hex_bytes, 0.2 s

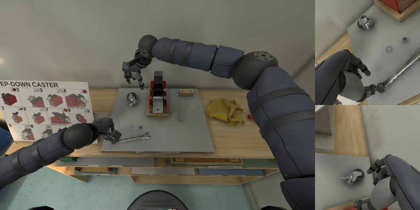R -107 408 471, 8 100 -2, -81 8 58, 44, tips 15 7 125, 15 87 126, 6 44 74, -10 40 66, -21 39 60. L -212 539 276, 0 100 0, -2 0 -100, 11, tips 15 -28 124, 16 -65 125, 7 -44 74, -10 -40 66, -21 -39 60. Base. Head 0 50. Camera 607, 0 77 64, 100 0 0

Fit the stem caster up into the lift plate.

89D8F79AB80A51759D8AC8008008008008008008008008008008008008008008008058037FA8057F8807E16800800800800800800800800800800800800800800800800800800800800
